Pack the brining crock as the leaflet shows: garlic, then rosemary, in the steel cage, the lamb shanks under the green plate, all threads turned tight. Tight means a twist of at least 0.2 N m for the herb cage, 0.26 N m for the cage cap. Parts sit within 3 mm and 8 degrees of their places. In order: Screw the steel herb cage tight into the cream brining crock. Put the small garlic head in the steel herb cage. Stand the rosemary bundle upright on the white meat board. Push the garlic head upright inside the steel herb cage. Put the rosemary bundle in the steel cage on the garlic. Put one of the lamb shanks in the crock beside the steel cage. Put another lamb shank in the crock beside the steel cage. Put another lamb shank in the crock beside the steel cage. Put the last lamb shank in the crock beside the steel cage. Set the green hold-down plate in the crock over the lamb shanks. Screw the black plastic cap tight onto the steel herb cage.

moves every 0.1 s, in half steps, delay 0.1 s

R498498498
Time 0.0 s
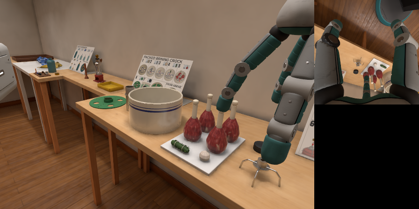C521 R545517293500600500465500594158t500410647i585472647m553573647r447573647l415472647e467391276

R494494504t500504500i496501500m498497500r502497500l504501500
R487486515t500507500i493502500m496494500r504494500l507502500
R472482535t500510500i491503500m494492500r506492500l509503500
R458486558t500510500i491503500m494492500r506492500l509503500
R449492572t500509500i490503500m494492500r506492500l510503500
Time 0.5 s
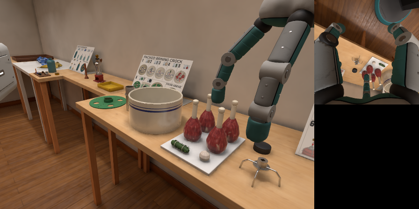C521 R541515299500600500465500594146t500419647i577475647m547565647r453565647l423475647e464390276

R445496578t500506500i490504500m494492500r506492500l510504500
R445500576t500505500i490504500m494491500r506491500l510504500
R449504572t500505500i490504500m494491500r506491500l510504500
R458510556t500506500i490503500m494491500r506491500l510503500
R474514537t500507500i489503500m493491500r507491500l511503500
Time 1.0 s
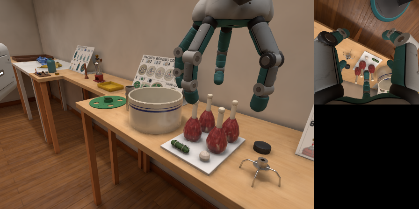C521 R527515320500600499465501594118t500430647i562480647m538553647r462553647l438480647e458388281

R487512517t500508500i489503500m493491500r507491500l511503500
Rt500509500i491503500m494492500r506492500l509503500
Rt500509500i496501500m497496500r503496500l504501500
Rt500509500i497501500m498497500r502497500l503501500
R498498498t500500499i499500500m499499500r501499500l501500500
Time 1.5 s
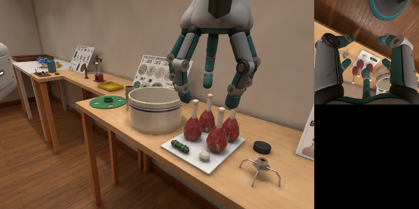C521 R525517324500600500465500594093t500441647i550484647m531542647r469542647l450484647e458389283

Rt500508498i486505497m491488497r509488497l514505497
Rt500502500i499500500m500499500r500499500l501500500
R498496494i500500499m500501500r500501500l500500499
Rt500501501i506498501m504505501r496505501l494498501
Rm502503500r498503500
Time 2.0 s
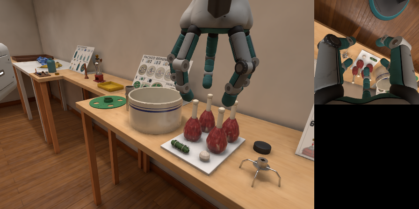C521 R525517324500600500465500594083t500447647i546485646m528539647r472539647l454485646e458389282

hold
hold
hold
B503506500
B507517500
B511529500
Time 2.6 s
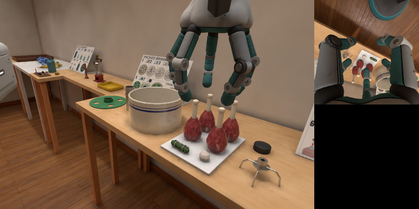C521 R525516324500600500465500594085t500449647i548484647m530541647r470541647l452484647e458389283

B515538500
B519547500
B522553500
B524558500
B525560501
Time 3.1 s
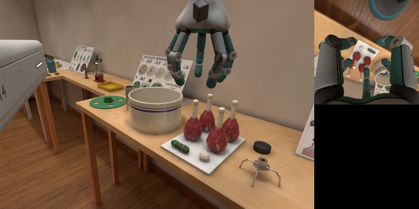C521 R525517350500600500465500594085t500449647i548484647m530541647r470541647l452484647e459389306

B525561501
B524559500
B522555500
B520549500
B517541500
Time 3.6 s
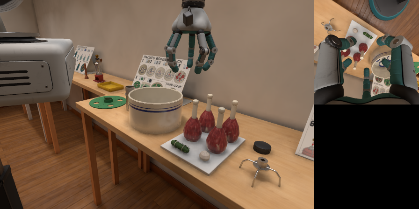C521 R526517382500600500465500594085t500449647i548484647m530541647r470541647l452484647e460389340

B513531500
B508520500
B504510500
hold
hold
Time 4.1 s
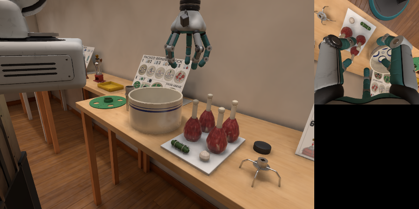C521 R527517398500600500465500594085t500449647i548484647m530541647r470541647l452484647e460389356

hold
hold
R489502515500496500500
R477504529500490500500
R464508550500482500500
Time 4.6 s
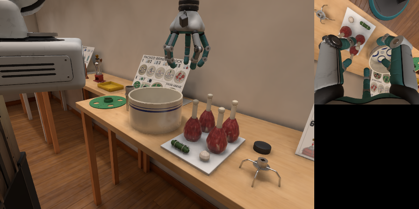C521 R526517399500600500464500593085t500449647i548484647m530541647r470541647l452484647e460389357

R453512566500474500500
R445514578502472500500
R444516583502472500500
R444516583502470500500
R443518581502470500500
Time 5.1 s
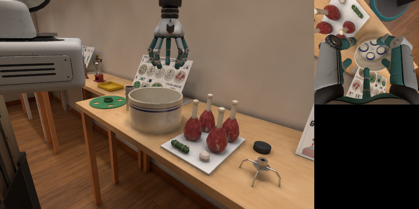C521 R514521418500600499444501583085t500449647i548484647m530541647r470541647l452484647e459390364

R443518581502470502500
R444518583500470502500
R444520583500470500500
R444522583502470500500
R443522581502472500500
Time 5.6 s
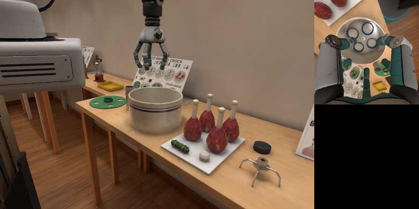C521 R497527443500600499421501562085t500449647i548484647m530541647r470541647l452484647e459395377

R443524581502472502500
R445526580502470502500
R445528578502470500500
R445530578502470500500
R445534578502470500500
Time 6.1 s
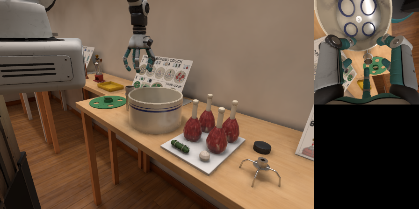C521 R483534466500600499407501538085t500449647i548484647m530541647r470541647l452484647e456403393

R447540576502470502500
R449546572502472502500
R457552564502472500500
R462556552502474500500
R475550531502480500500
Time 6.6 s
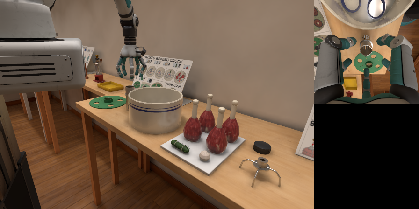C521 R471546484500600499401500514085t500449647i548484647m530541647r470541647l452484647e453416409

R491536512502488500500
R498518502502494500500
hold
hold
hold
hold
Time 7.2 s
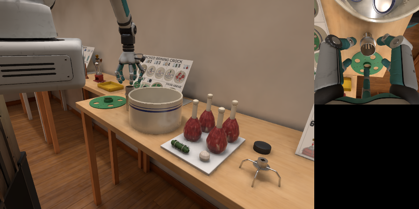C521 R468554489500600500400500503085t500449647i548484647m530541647r470541647l452484647e452423414

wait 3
R498510492t500504500i497501500m498497500r502497500l503501500
R498524490t500507500i493502500m496494500r504494500l507502500
R498540492t500510500i490503500m494492500r506492500l510503500
R498546494t500511500i489504500m493491500r507491500l511504500
R498540496t500511500i489504500m493491500r507491500l511504500
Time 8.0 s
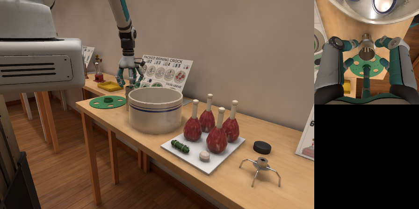C521 R467559488500600500400500503073t500456647i542486647m526536647r474536647l457486647e452426416

R498528498t500511500i489504500m493490500r507490500l511504500
R498520496t500511500i489504500m493490500r507490500l511504500
R498514498t500502499i497501499m498497499r502497499l503501499
R500508498t500504497i494502497m497496497r503496497l506502497
Rt500509495i489503494m494491494r506492494l511503494
